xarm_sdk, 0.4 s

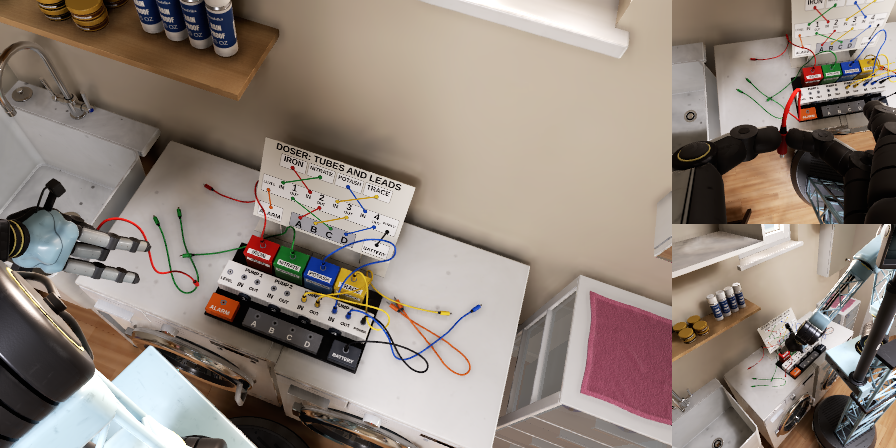R 243 439 523, 56 8 -83, 13 -99 -1, 4, tips 0 -15 158, 30 95 176, 0 12 161, -30 108 171. Base. Camera 169 -161 1401, 39 28 -88, 64 -76 5
arm.set_servo_cartesian([243.0, 439.0, 523.1, -179.3, -34.2, 7.1])
arm.set_gripper_position(20)
arm.move_thumb(0.0, -15.0, 158.4)
arm.move_index(30.3, 95.2, 176.4)
arm.move_middle(0.0, 11.9, 160.6)
arm.move_ring(-30.3, 107.7, 170.5)
base.move(0.0, 0.0, 0.0)

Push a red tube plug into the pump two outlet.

arm.set_servo_cartesian([243.0, 439.1, 523.2, -179.4, -34.2, 7.1])
arm.set_gripper_position(0)
arm.move_thumb(0.0, 0.0, 148.4)
arm.move_index(30.3, 94.9, 176.5)
arm.move_middle(0.0, -12.1, 143.6)
arm.move_ring(-30.3, 107.9, 170.5)
